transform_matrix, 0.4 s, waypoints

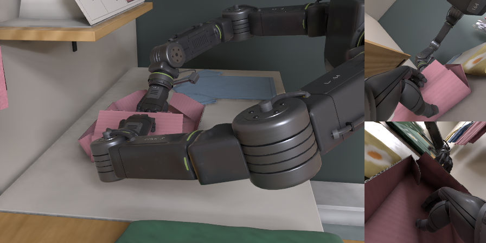R 525 -23 16, 2 6 -100, 21 98 6, 26, tips 13 20 104, 18 59 105, 4 59 105, -11 59 102, -23 60 92. L 515 122 57, -1 -69 -72, 0 72 -69, 52, tips 12 -5 104, 18 -73 105, 3 -68 104, -10 -74 102, -23 -76 91. Base. Camera 326 925 429, 13 -92 -37, -99 -14 -1
right matrix: -0.977 0.212 0.018 0.525 0.212 0.975 0.060 -0.023 -0.005 0.062 -0.998 0.016; gripper: 0.026; thumb: 0.013 0.020 0.104; index: 0.018 0.059 0.105; middle: 0.004 0.059 0.105; ring: -0.011 0.059 0.102; little: -0.023 0.060 0.092
left matrix: -1.000 0.004 -0.007 0.515 0.007 0.721 -0.693 0.122 0.002 -0.693 -0.721 0.057; gripper: 0.052; thumb: 0.012 -0.005 0.104; index: 0.018 -0.073 0.105; middle: 0.003 -0.068 0.104; ring: -0.010 -0.074 0.102; little: -0.023 -0.076 0.091
base: 0.000 0.000 0.000

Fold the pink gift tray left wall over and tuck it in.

right matrix: -0.977 0.212 0.016 0.525 0.212 0.975 0.068 -0.023 -0.001 0.070 -0.998 0.009; gripper: 0.031; thumb: 0.013 0.015 0.105; little: -0.023 0.061 0.092
left matrix: -1.000 0.003 -0.008 0.516 0.008 0.720 -0.694 0.115 0.003 -0.694 -0.720 0.061; gripper: 0.055; index: 0.018 -0.070 0.105; middle: 0.003 -0.077 0.105
